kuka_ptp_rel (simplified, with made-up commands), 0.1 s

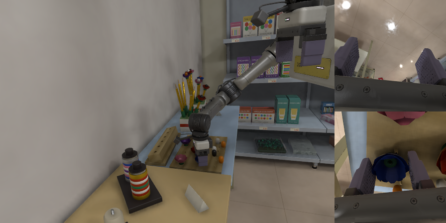R joints 52 5 -73 67 50 -85 55, 534 24 38, 0 0 -100, 4 -100 0, 52. L joints 112 73 -83 130 113 -106 61, 342 327 466, 0 0 -100, 0 -100 0, 94. Torso joints 404. Base. Camera 644 832 525, 2 -95 -30, -100 1 -9

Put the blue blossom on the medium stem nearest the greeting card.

R: GRIP(49.0)
